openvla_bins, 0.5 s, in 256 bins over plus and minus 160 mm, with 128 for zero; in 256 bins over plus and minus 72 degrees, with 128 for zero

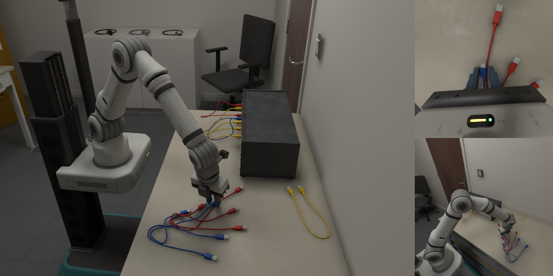R 21 208 1074, 14 73 67, 85 26 -46, 22. Base. Camera 745, -1 -86 -51

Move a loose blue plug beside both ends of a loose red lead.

128 128 128 128 128 128 0 128 128 128
